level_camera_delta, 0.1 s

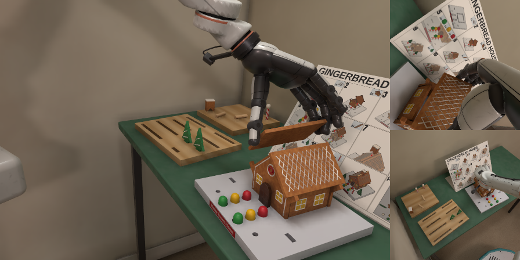R 209 237 590, 18 88 -44, 94 -2 34, 136, tips 24 -18 174, 32 151 173, 5 146 174, -18 162 165, -40 159 138. Base. Camera 1181, 1 37 93, 100 -3 0

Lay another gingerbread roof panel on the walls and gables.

R501517498492492501494t500516504i499492502m500494501r500500500l500500500 B500500500
